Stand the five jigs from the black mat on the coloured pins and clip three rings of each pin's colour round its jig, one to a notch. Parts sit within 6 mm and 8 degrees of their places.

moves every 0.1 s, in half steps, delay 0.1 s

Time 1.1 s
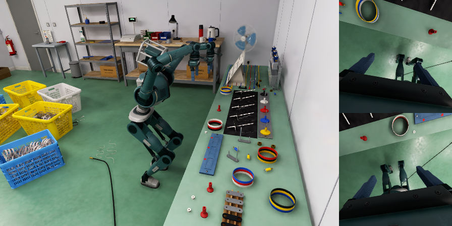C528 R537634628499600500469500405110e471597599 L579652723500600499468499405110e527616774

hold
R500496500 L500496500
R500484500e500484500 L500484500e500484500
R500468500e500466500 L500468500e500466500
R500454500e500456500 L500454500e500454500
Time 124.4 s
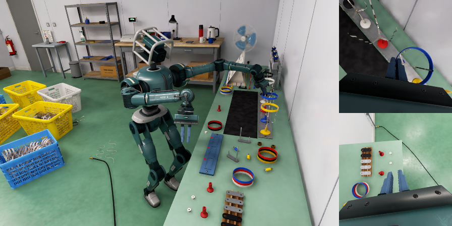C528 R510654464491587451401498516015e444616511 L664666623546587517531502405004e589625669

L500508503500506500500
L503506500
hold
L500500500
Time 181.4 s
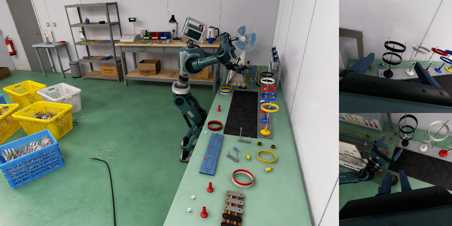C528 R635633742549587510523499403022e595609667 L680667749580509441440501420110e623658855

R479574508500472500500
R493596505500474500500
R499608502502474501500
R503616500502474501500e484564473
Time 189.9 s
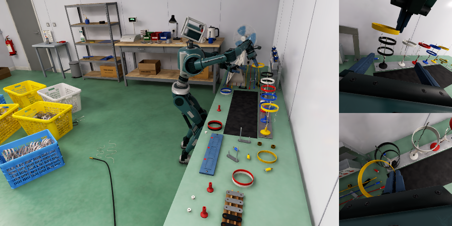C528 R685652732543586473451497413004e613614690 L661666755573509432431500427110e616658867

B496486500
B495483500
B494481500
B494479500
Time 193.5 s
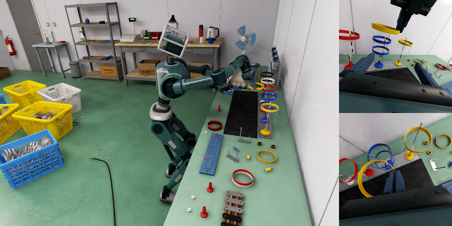C528 R639652607542586473450497413004e567614567 L616666631572509431431500428110e572658743

B491468500
B492470499
B492472499
B492473500
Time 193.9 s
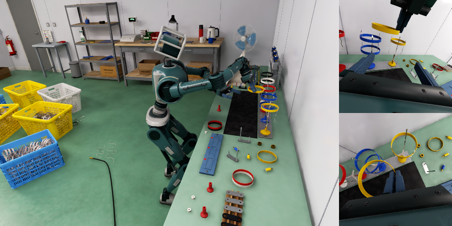C528 R634652594542586473450497413004e562614553 L611666618572509431431500428110e567658730

B493475500
B493476500
B494478500
B495481500
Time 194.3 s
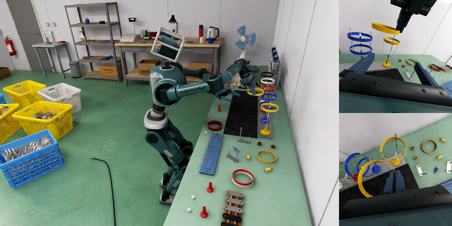C528 R630652584542586473450497413004e558614543 L607666607572509431431500428110e563658720

B495483500
B496485500
B496487500
B497489500
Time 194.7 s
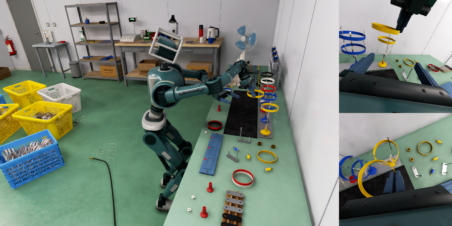C528 R628652576542586473450497413004e555614536 L604666600572509431431500428110e560658712

B497492500
B498494500
B499496500
hold
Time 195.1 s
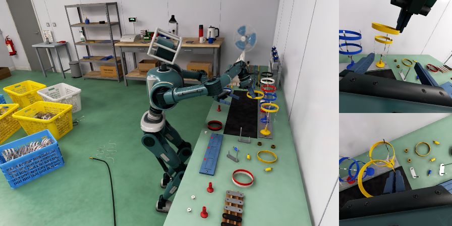C528 R626652573542586473450497413004e554614532 L603666596572509431431500428110e559658709

hold
hold
hold
hold
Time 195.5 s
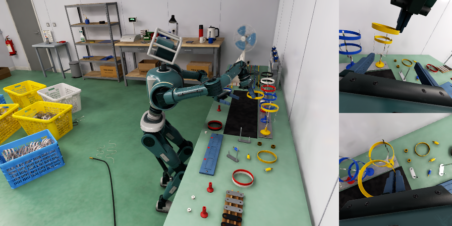C528 R626652572542586473450497413004e554614532 L603666596572509431431500428110e559658708

R507500498 L515500498
R512500495499498502500 L534500495
R517502493 L562500490
R515502495497498500500 L583500488e515488476
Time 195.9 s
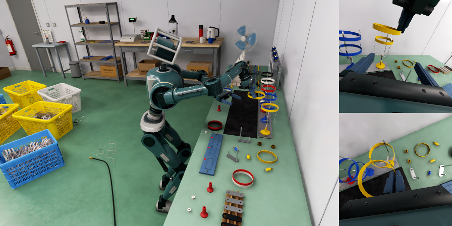C528 R628652572542587473451496413004e554614532 L608666595572509431431500428110e559658707

R510500498 L591500487e518488470
L588500487e519488466
L570502490500498500500
L546500493
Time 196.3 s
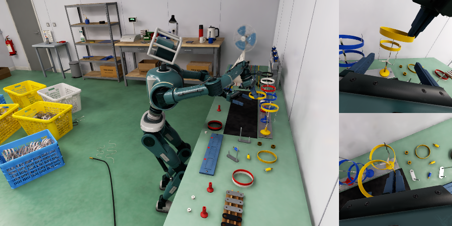C528 R630652571542586472451495413004e555614533 L626666592572508431431500428110e563656702

L521500497
L508500499
hold
hold
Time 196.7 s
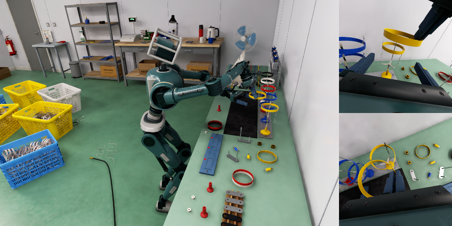C528 R630652571542586472451495413004e555614533 L630666592573508432431500427110e564656699

hold
R519502485 L516504490
R539504471502500501500 L534508479
R561510458 L556512461503500500500
R572512451 L568514450
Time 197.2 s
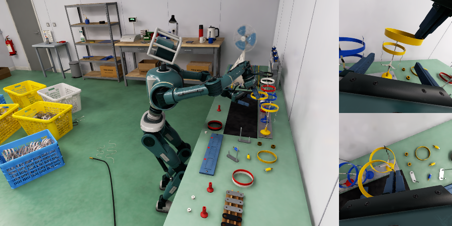C528 R633652568542586472451496413004e555615534 L634667590573508432432500427110e565656696

R565512456500500500500 L571510443
R547512467 L566506443
R526512483 L559502445
R511512494 L552500453
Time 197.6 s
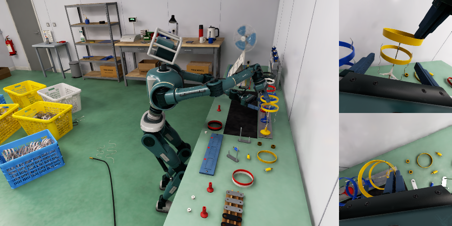C528 R646655559541587473451495413004e558619540 L648669579573509432431501427110e568657679

R503512500 L539500462
R502510501 L527498476
L513498488
hold
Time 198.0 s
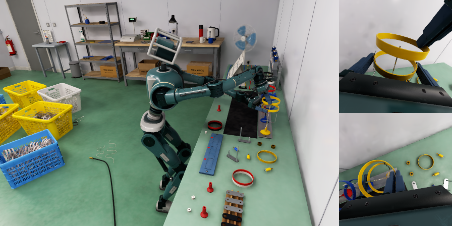C528 R647657559541587472451495413004e558620540 L656669571573509432431501427110e568657665

hold
L499500502500500500490
hold
hold
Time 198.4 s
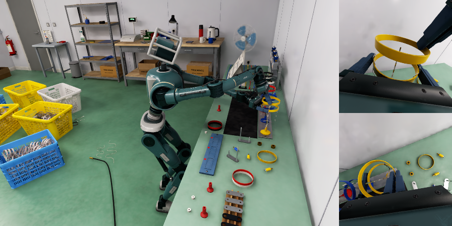C528 R647657559541587472451496413004e558620540 L657669570573509432431501427108e568657664

hold
L500502500
L500508500500500500492
L500516500
L500526500
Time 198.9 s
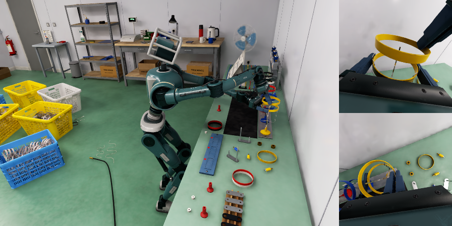C528 R647657559542587472451496413004e558620540 L657669570573509432431501427106e568657664

L500534500
L500540500
L502538501
L500528500
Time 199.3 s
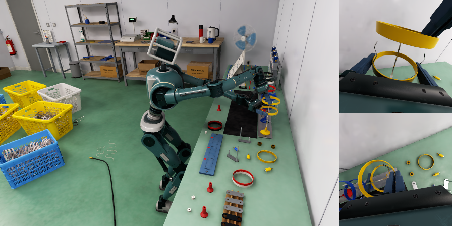C528 R647657559541587472451496413004e558620540 L657676570573509432431501427106e566663662

L500520500
L500514500
hold
L500502500
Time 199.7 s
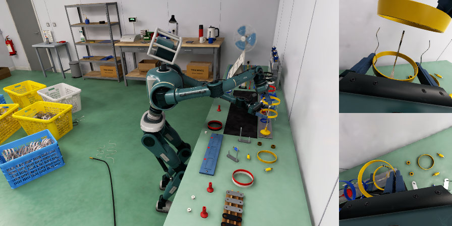C528 R647657559542587472451496413004e558620540 L657681570572509432431501427106e564667660

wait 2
R500504500
R500508500 L498500499
R500514500
R500518500 L497500497
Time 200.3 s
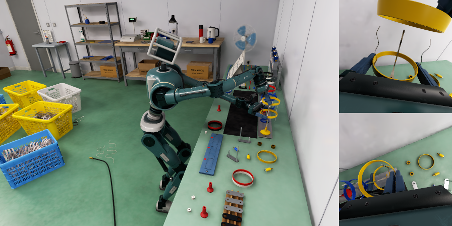C528 R647658559542587472451496413004e558621540 L657681570573509432431501427106e564668660

R498522499
R498524499
R500526500e501502498
R500524500e501502498
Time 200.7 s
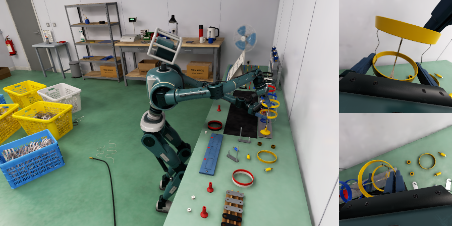C528 R647662559541587472451496413004e558623539 L656681570573509432431501427106e564668660

R500524500
R500526500
R500520500 L501504498
R500514500 L500508500
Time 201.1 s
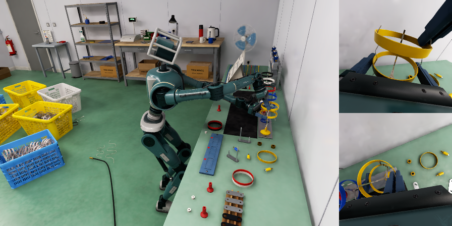C528 R647668559541587472451495413004e558624538 L656681570573509432431501427106e564668660

L500516500
L500518500
R500500500 L500518500
L500512500
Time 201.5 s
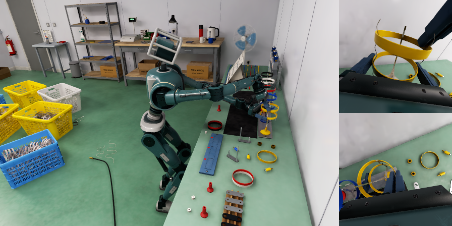C528 R647669559541587472451496413004e559625538 L657684570572509432431501427106e562670659

L500506500
hold
hold
hold
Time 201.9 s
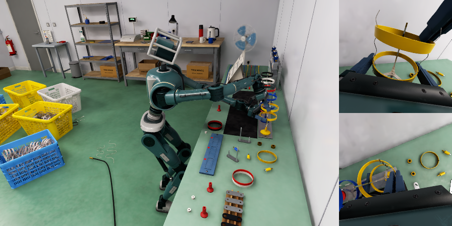C528 R647669559541587472451495413004e559625538 L656685570572509432431501427106e562671658

R500500500500500500511 L500500500500500500510
hold
hold
hold
R500492500 L493498508
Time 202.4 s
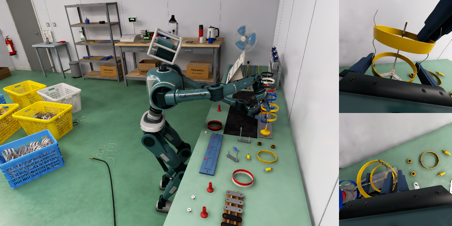C528 R647669559541587472451495413015e559625538 L656685570572509432431501427110e562671658

R500478500 L479498521
R499456502 L460496539e508502584
R499436502 L441492555e506498609
R500432500 L433478564e502486616
